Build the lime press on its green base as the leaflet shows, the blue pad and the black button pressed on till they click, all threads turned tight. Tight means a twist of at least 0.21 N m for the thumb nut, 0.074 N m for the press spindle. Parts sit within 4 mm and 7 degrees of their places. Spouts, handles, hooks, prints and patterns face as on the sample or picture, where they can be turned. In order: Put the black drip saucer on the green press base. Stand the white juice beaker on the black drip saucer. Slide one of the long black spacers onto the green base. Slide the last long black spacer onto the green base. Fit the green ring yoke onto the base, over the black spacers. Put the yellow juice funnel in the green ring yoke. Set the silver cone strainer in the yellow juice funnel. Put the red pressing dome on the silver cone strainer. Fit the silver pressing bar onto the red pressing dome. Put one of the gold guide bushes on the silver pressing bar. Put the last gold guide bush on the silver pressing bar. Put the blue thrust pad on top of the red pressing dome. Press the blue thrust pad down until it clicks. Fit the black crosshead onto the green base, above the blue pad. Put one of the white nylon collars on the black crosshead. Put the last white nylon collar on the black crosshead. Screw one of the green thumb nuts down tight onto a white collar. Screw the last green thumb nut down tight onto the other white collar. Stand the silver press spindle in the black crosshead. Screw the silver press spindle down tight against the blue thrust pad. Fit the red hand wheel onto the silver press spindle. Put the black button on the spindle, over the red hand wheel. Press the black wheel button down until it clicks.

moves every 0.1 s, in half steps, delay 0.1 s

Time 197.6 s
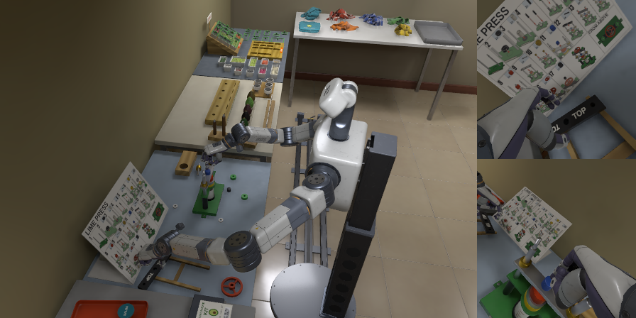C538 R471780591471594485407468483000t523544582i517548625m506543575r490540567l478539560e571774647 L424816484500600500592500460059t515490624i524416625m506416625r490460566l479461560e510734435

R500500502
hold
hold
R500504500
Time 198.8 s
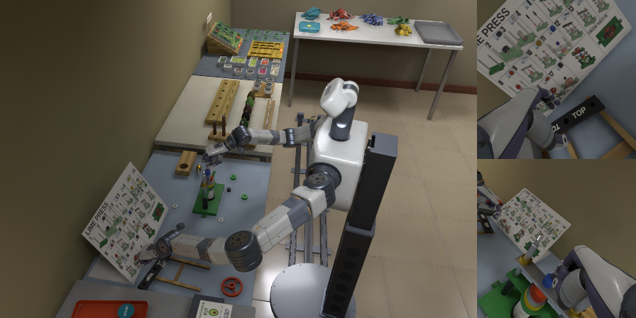C538 R471782592467593485408465483000t521544580i517549625m506543574r490540567l478539560e573776647 L424816484500600500592500460059t515490624i524416625m506416625r490460566l479461560e510734435

R498542502
R498546502
R498552500
R498554500
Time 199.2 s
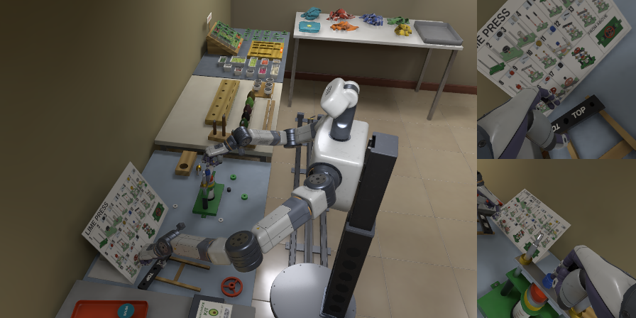C538 R471783592466593484409463483000t521544580i517549625m506543574r490540567l478539560e574777647 L425816484500600500592500460059t515490624i524416625m506416625r490460566l479461560e510734435

R498556500
R498558500
hold
hold
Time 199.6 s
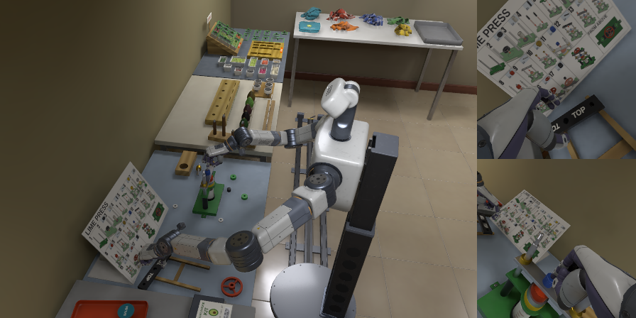C538 R472783592465592484409462483000t521544580i517550625m506543574r490540567l478539560e575777647 L425816484500600501592501460059t515490624i524416625m506416625r490460566l479461560e510734435

R496536500502500486500
R494512501502502484500i501497499
R490480501502502486500i501496499
R492448499501500490500i501496499
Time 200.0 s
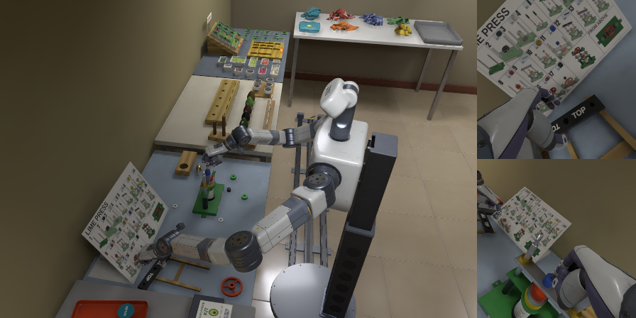C538 R471783592470594485407467483000t521544580i517548624m506543574r490540567l478539560e573776647 L424816484500600500592500460059t515490624i524416625m506416625r490460566l479461560e510734435

R496432498501500494500i500499500
R500442498i499501500
R498468500500500498500i499502501
R498492502500500498500i500502501
